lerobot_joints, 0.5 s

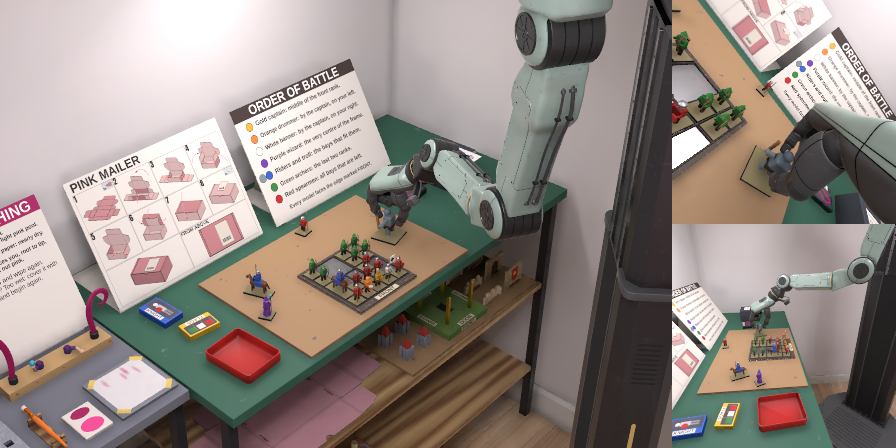R joints 67 8 77 23 -48 -53, 358 -491 65, -3 -22 -97, 88 -47 8, 20, tips 19 29 148, 20 83 150, 8 52 89, -13 48 79. Torso joints 830. Base. Camera 287 1518 1370, 8 -83 -55, -100 -9 -1
{"j1.pos": 67.2, "j2.pos": 8.3, "j3.pos": 77.1, "j4.pos": 23.0, "j5.pos": -47.6, "j6.pos": -52.7, "grip.pos": 17, "thumb_x.pos": 18.9, "thumb_y.pos": 28.8, "thumb_z.pos": 148.4, "index_x.pos": 20.0, "index_y.pos": 83.3, "index_z.pos": 150.2, "middle_x.pos": 7.9, "middle_y.pos": 52.4, "middle_z.pos": 89.2, "ring_x.pos": -13.3, "ring_y.pos": 47.9, "ring_z.pos": 79.3, "t1.pos": 830.3, "forward.pos": 0.0, "left.pos": 0.0, "turn_left.pos": 0.0}

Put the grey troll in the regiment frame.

{"j1.pos": 67.2, "j2.pos": 8.3, "j3.pos": 77.1, "j4.pos": 23.0, "j5.pos": -47.6, "j6.pos": -52.7, "grip.pos": 6, "thumb_x.pos": 20.1, "thumb_y.pos": 36.3, "thumb_z.pos": 148.4, "index_x.pos": 21.5, "index_y.pos": 71.8, "index_z.pos": 150.3, "middle_x.pos": 7.8, "middle_y.pos": 52.6, "middle_z.pos": 89.4, "ring_x.pos": -13.3, "ring_y.pos": 47.9, "ring_z.pos": 79.4, "t1.pos": 830.3, "forward.pos": -0.1, "left.pos": 0.0, "turn_left.pos": 0.0}
